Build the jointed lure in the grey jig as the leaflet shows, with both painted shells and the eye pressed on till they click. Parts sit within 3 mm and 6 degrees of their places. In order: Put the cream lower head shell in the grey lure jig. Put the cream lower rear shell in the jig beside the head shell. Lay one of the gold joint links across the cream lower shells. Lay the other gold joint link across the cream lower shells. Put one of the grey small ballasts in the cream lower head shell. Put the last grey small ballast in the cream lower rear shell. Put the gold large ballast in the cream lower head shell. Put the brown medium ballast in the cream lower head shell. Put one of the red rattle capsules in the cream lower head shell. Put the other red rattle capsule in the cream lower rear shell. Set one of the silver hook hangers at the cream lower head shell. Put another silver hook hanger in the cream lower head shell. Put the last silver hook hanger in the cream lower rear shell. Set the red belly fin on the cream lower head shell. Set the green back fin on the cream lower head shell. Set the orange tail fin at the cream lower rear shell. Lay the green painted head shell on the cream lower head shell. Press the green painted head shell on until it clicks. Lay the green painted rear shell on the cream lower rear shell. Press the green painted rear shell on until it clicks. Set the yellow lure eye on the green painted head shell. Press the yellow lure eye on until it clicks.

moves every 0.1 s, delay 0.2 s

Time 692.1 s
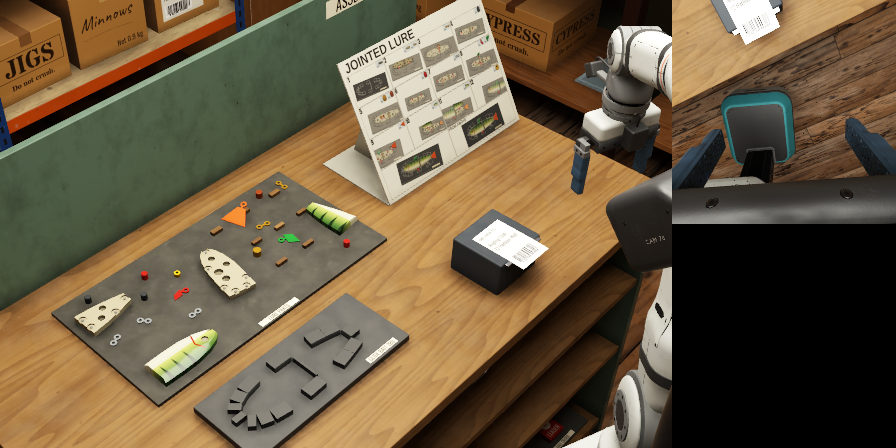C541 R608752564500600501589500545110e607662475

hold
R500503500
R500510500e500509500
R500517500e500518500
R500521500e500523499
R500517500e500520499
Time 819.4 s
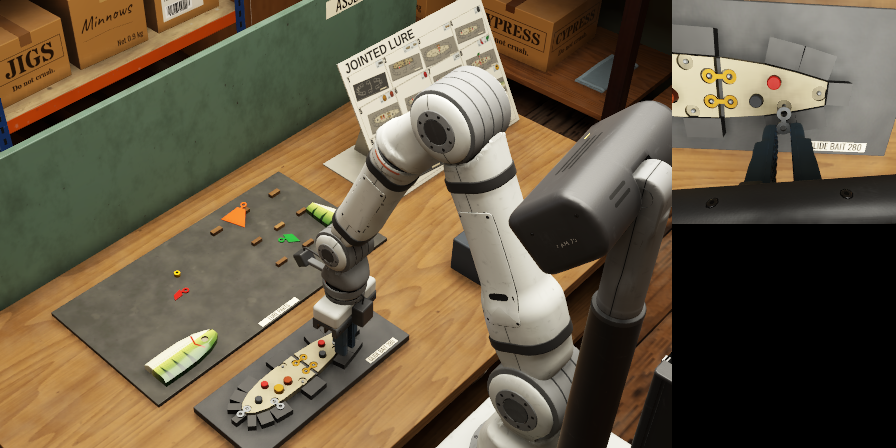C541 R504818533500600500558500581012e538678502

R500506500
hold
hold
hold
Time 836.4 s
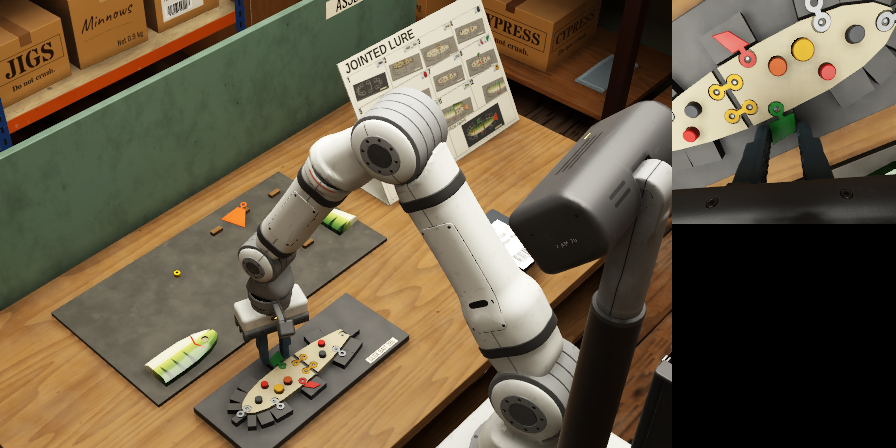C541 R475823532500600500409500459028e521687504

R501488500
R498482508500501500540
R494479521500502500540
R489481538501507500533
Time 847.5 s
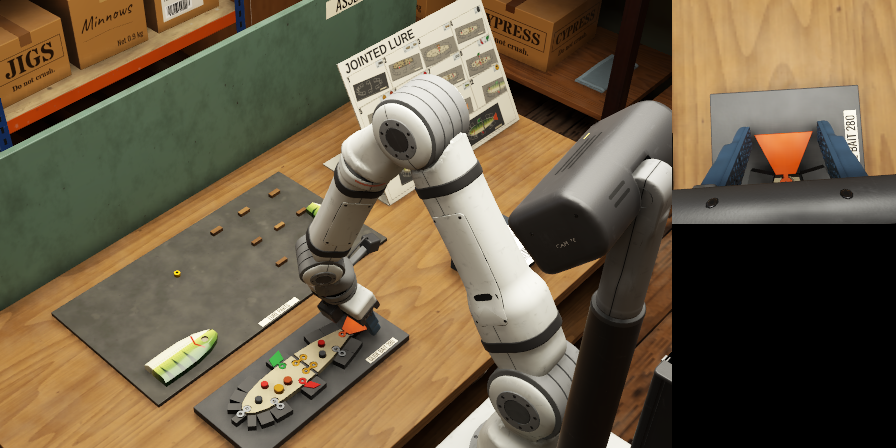C541 R511821552527591530575500433059e529684507

R470479494497500502500
R452485489494501505500
R436491486492501507500
R429495484490501509500
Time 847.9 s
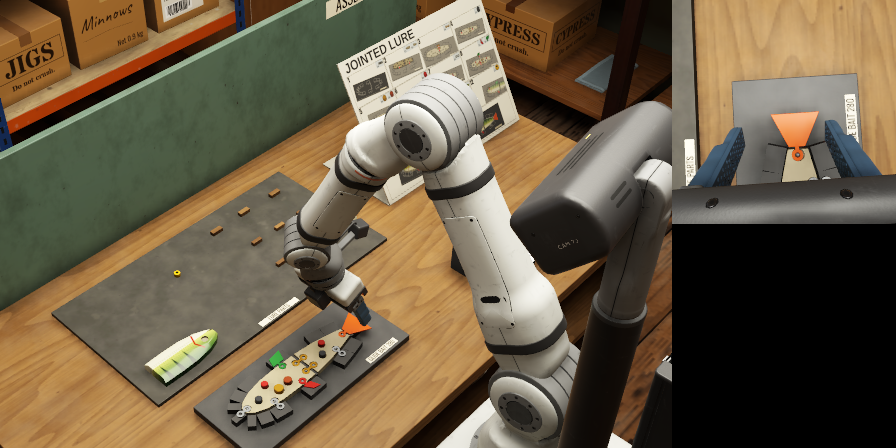C541 R500813550524593527574500433073e530682502

R427498484489501510500
R427501484489501510500
R427503484490501510500
R427505484490501510500
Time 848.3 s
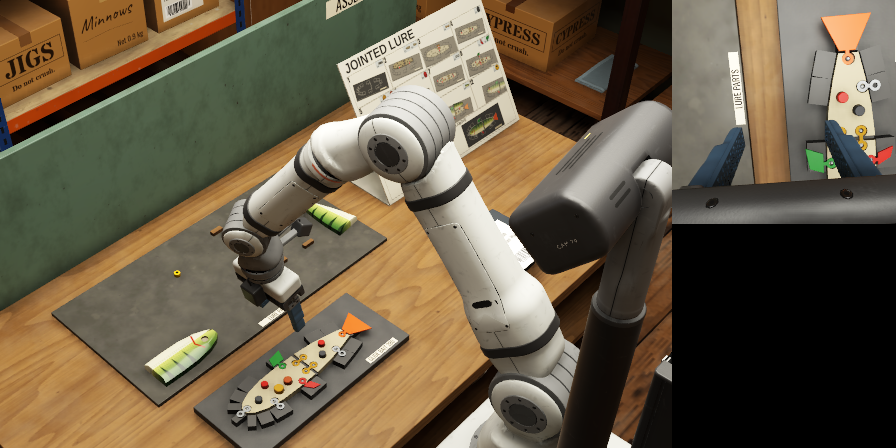C541 R470811543513598513573500432073e520687502

R433508486491500509500
R443511488494500507500
R459513492497500504500
R476514495
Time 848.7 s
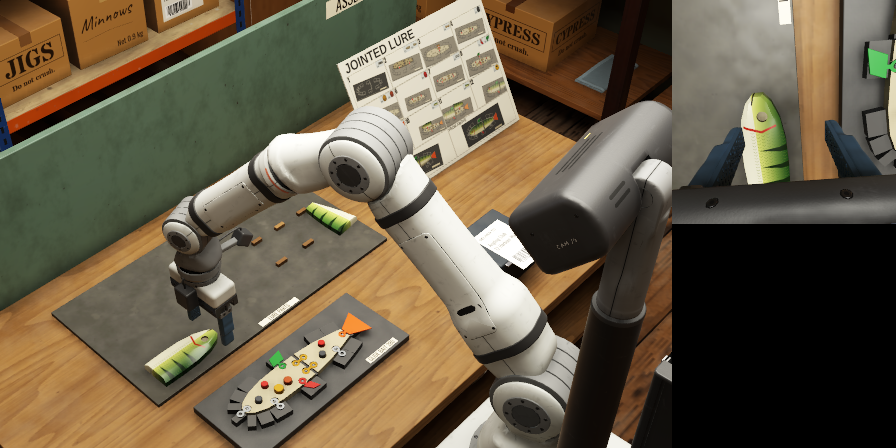C541 R443814537502600501573500432073e508697504

R490512499
R497506500
hold
hold
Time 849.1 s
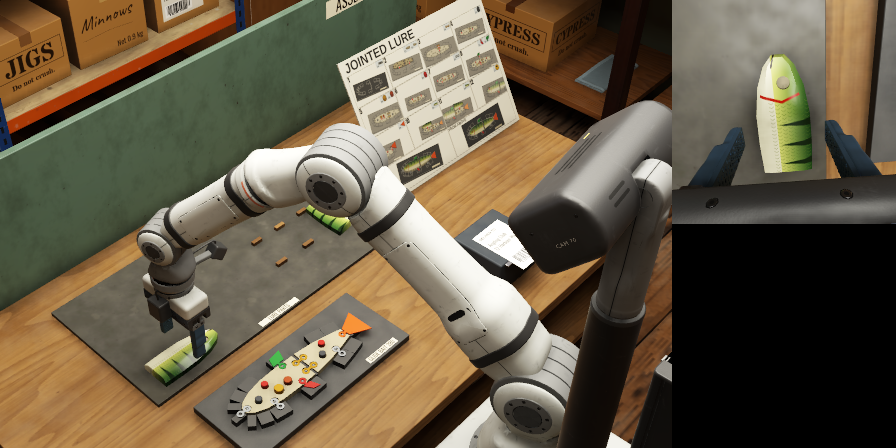C541 R437819536500600500573500431073e503702505

R500504500
R500509500
R500512500
R500511500
R500511500
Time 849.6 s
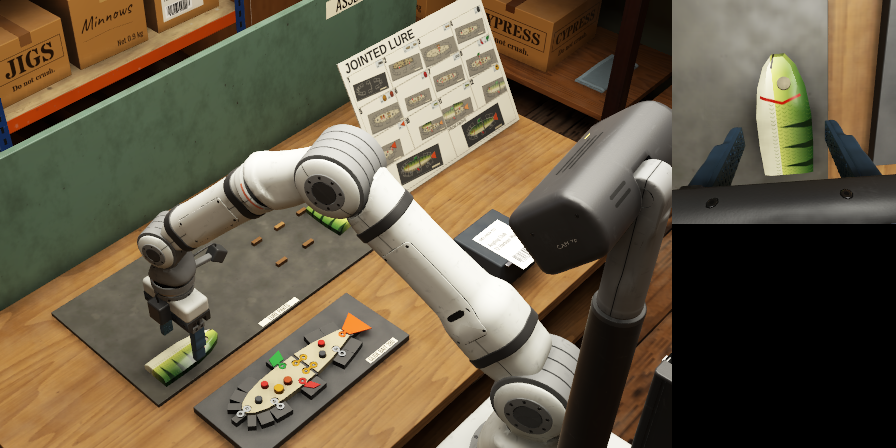C541 R437821536500600500573500431073e502703505

R500510500
R500508500
R500505500
hold
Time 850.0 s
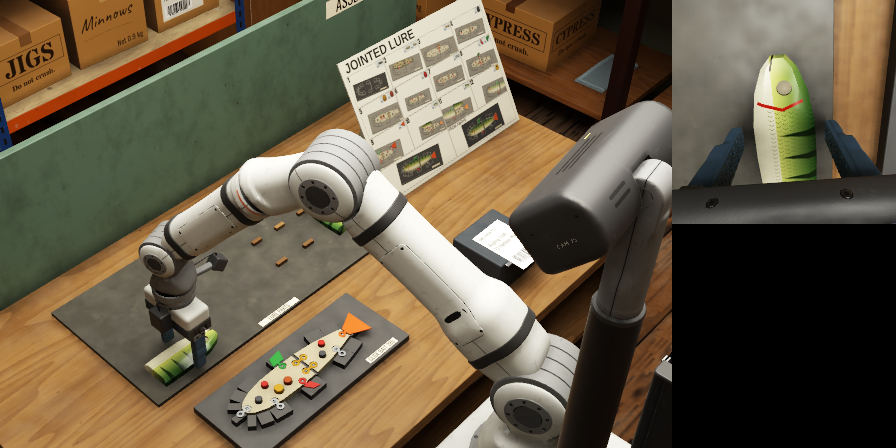C541 R437825536500600500573500431073e500705506

hold
R501500500499500500474
hold
R500500500
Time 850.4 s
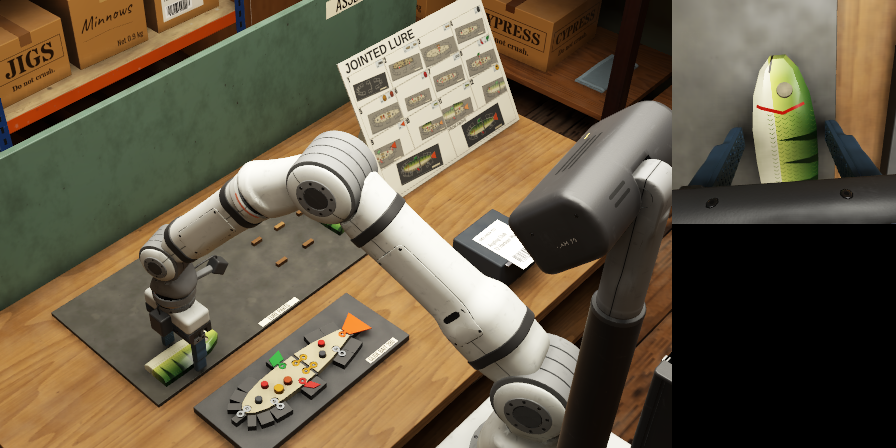C541 R437826536500600500573500431073e500706506

hold
hold
hold
hold
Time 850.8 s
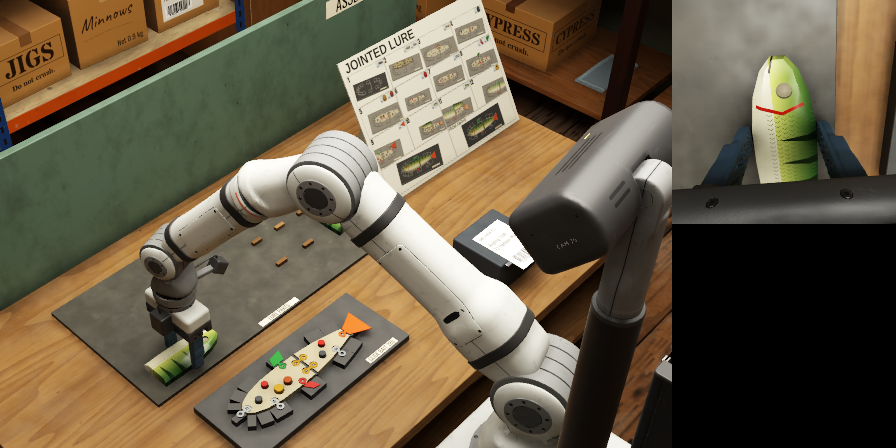C541 R437826536500600500573500431057e500706506

hold
R500492500
R501484499500498500500
R505475497500488501500
R511472495500475500500
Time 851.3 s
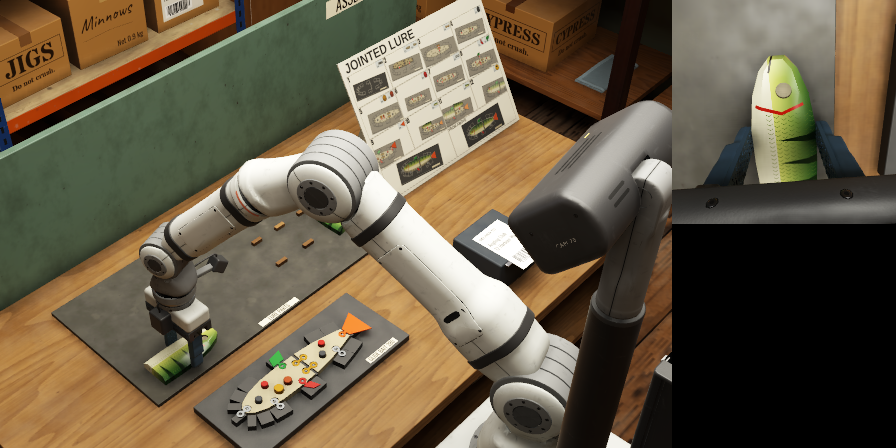C541 R437824536500600500573500432056e501704506

R514476493500464500500
R516484492500457500500
R517491491500454500500
R517493491500453500500
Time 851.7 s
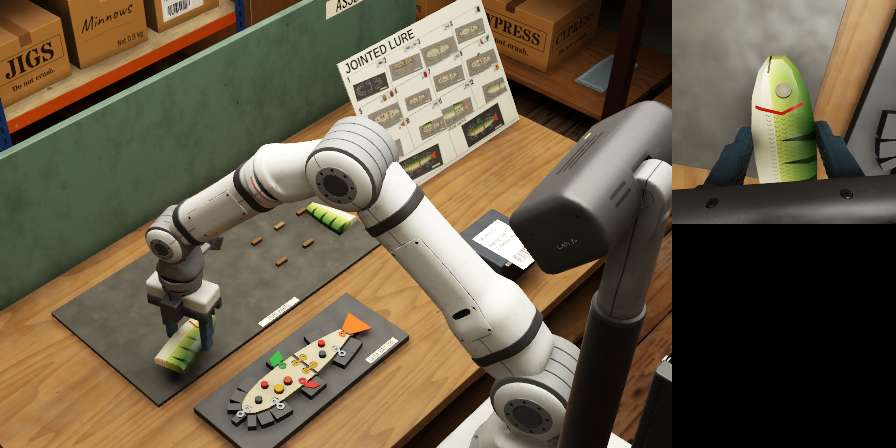C541 R442814533500600500596500472056e508696502

R518495490499453499500
R518496490499453499500
R518497490500453500500
R518498490500453500500
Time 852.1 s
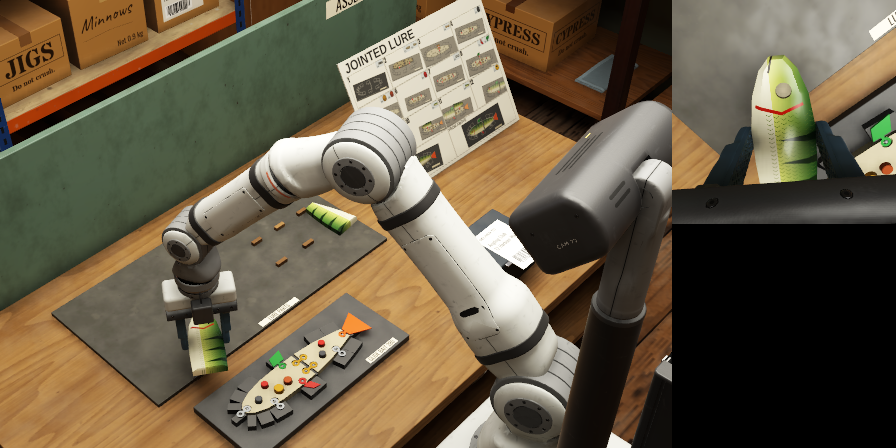C541 R449812530500600500592500538056e513691500

R519499490499453500500
R518499491499453500500
R518500491500453500500
R518500490500453500500
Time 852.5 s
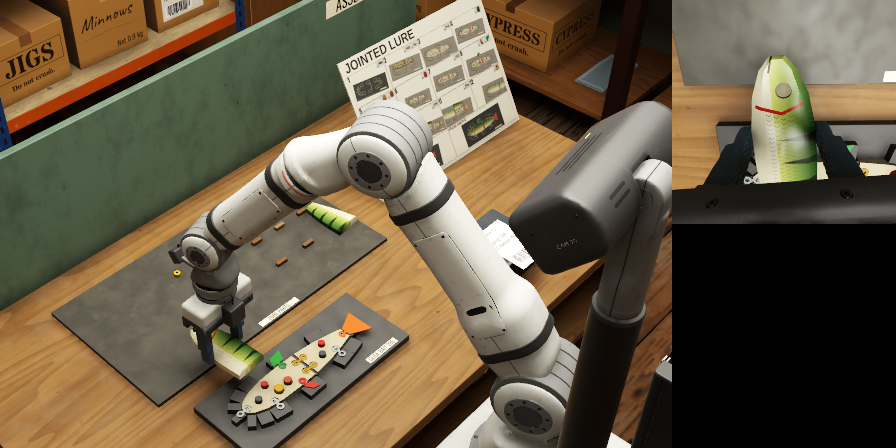C541 R457812526500600500549500587056e517687498

R519500490500453500500
R519500491499453500500
R518501491500453500500
R519503490500454500500
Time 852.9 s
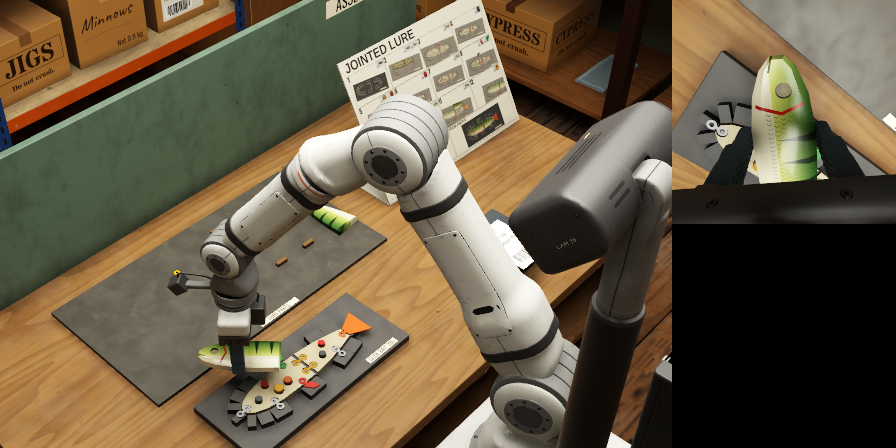C541 R464812522500600500484500599056e522684495

R522505488500459500500
R525507487500466499500
R520509489500479500500
R512511493
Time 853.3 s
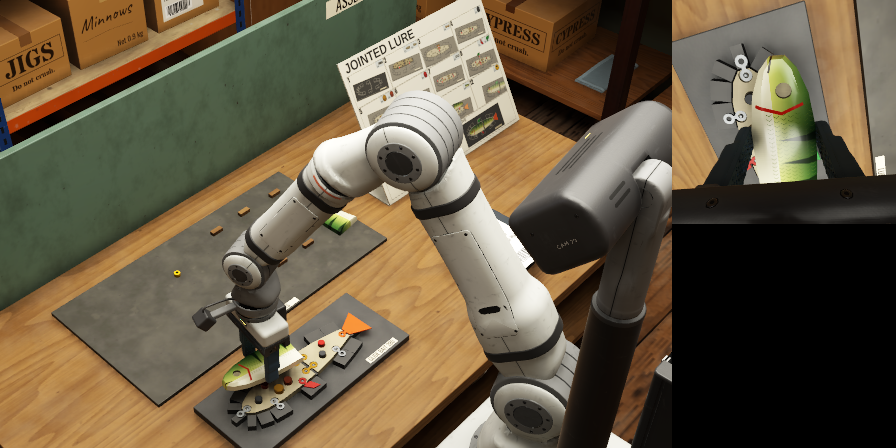C541 R473814517500600500432500573056e526681493

R506508497
hold
hold
hold
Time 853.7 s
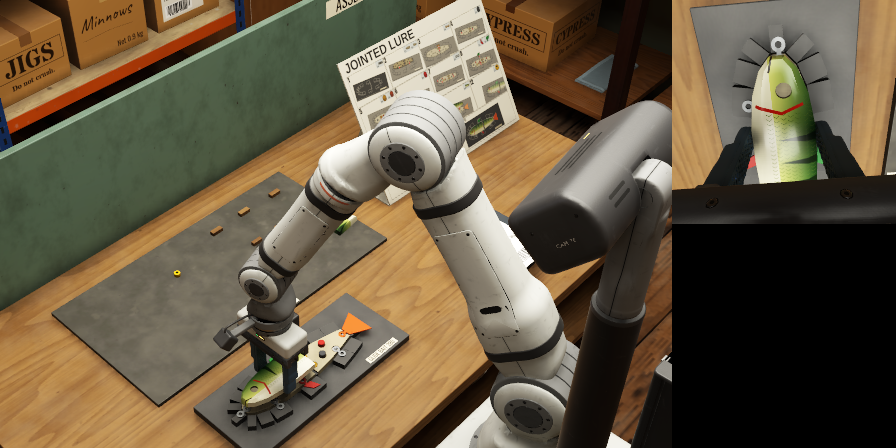C541 R476817515500600500427500568056e525681493

R499501501
R499503501
R499504501
R500504500
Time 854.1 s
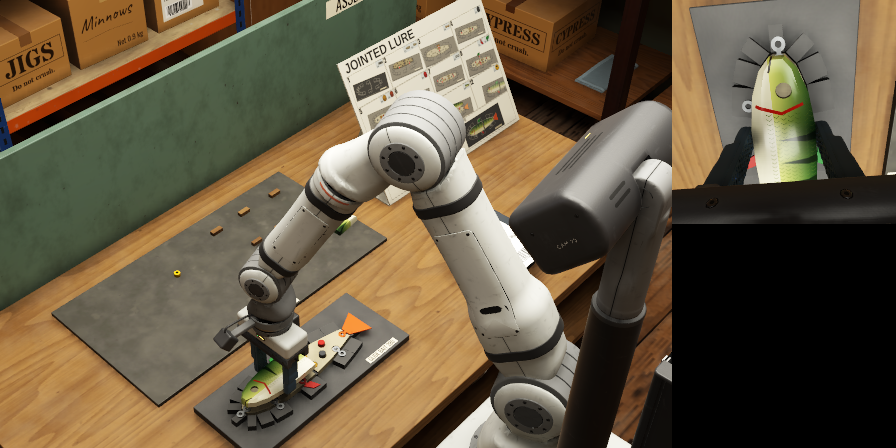C541 R476818515500600500427500568056e525682494

R500504500
R500505500
R500504500
R500503500
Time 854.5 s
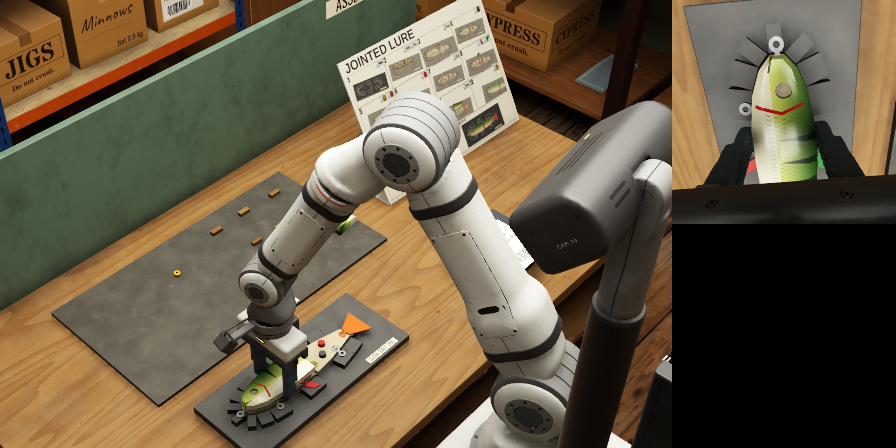C541 R476819516500600500427500568056e523683494

hold
R500501500
hold
hold
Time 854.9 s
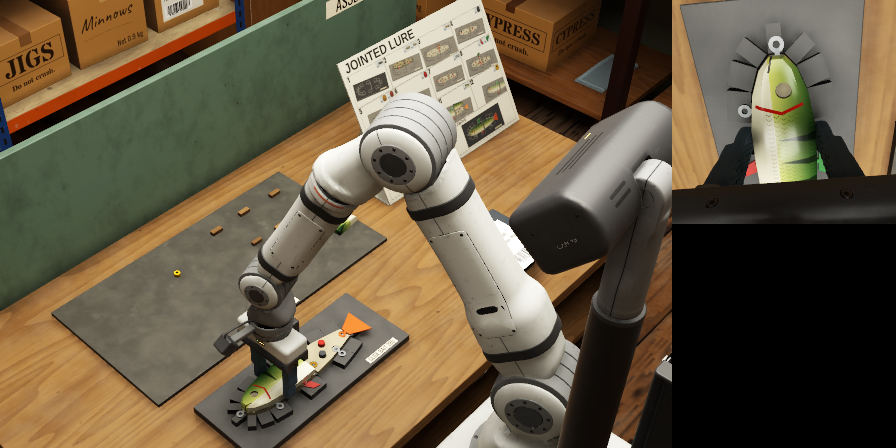C541 R476820516499600500427499568056e523683495

hold
hold
R500501500500500499510
R500501500500500499506
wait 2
R500496500
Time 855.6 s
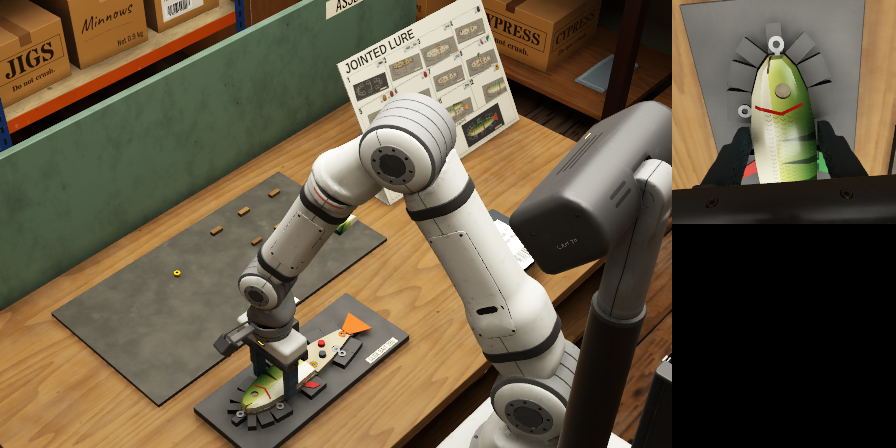C541 R476821516500600500427500568066e522683495

R500492500
R500490500
R501492500
R500495500
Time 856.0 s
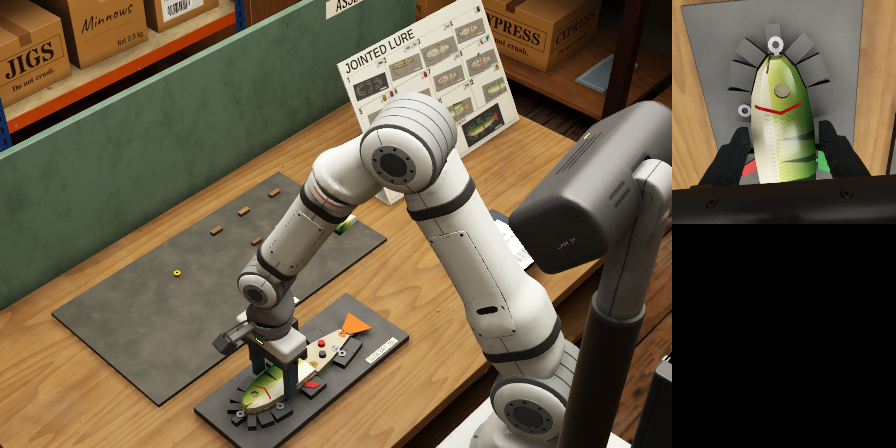C541 R476819516500600500427500568062e524682494

hold
hold
R500500500500500500460
R500500500500500500460
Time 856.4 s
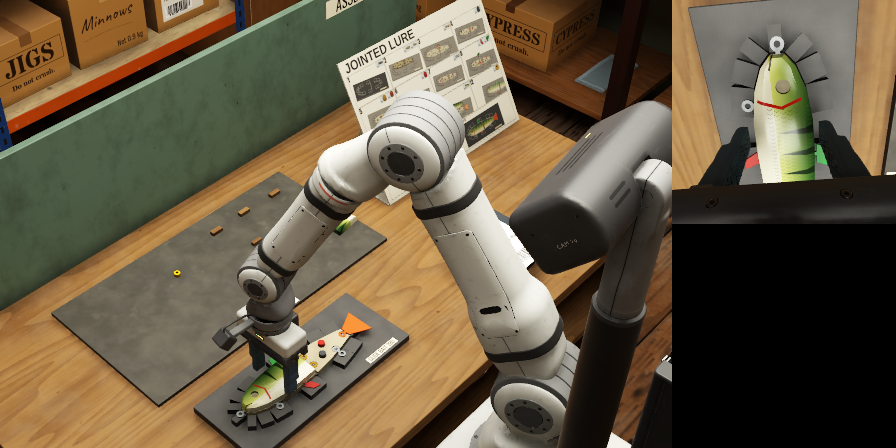C541 R476817516500600500427500568062e525682493

R500500500500500500460
R500500500500500500460
R500500500500500500467
hold
hold
